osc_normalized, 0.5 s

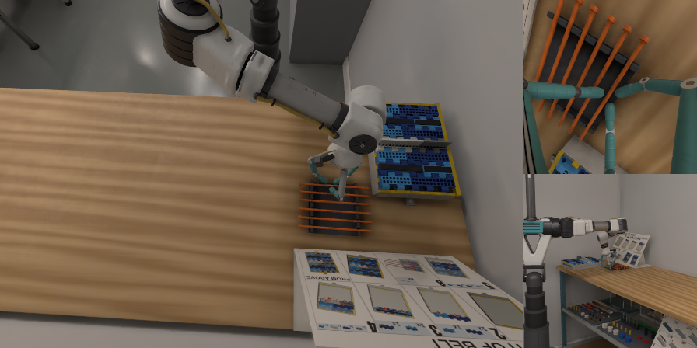R 569 -532 -6, 14 -26 -96, -46 84 -29, 20, tips 0 -16 167, 14 8 167, -14 8 168. Base. Camera 511 -807 682, -19 28 -94, 84 55 0

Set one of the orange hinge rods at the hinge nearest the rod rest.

[0.000, 0.000, 0.000, 0.000, 0.000, 0.000, 0.90, 0.000, 0.027, 0.003, -0.025, -0.019, 0.003, 0.026, -0.020, -0.001, 0.000, 0.000, 0.000]
